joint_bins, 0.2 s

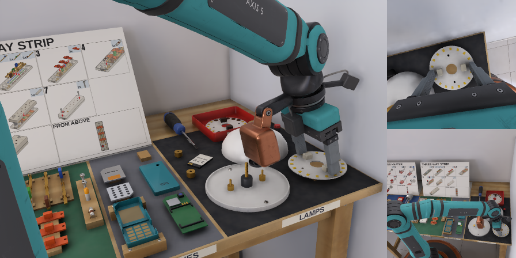R joints 5 -7 121 -8 51 -151, 604 -77 30, 23 -13 -96, -51 -86 0, 82. Camera -18 -269 369, 72 57 -39, 60 -80 -7

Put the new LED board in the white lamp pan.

128 128 128 128 128 128 127
